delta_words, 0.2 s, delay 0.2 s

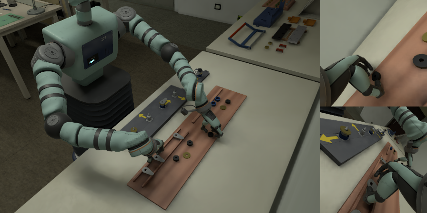R -51 780 619, 0 100 0, 58 0 81, 20, tips 14 17 90, 14 62 91, 6 37 62. L 179 787 731, 0 100 0, -78 0 63, 21, tips 14 -16 90, 14 -63 91, 5 -37 63. Base. Camera 795, -3 65 76, 100 5 0

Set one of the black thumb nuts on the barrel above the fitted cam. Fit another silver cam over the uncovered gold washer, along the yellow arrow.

R right 1 down 6 tipaway 0 close 5t500504500i500496500m500500500 L down 8 away 1 tipaway 0 close 5t500496500i500504500m500500500 B500500500
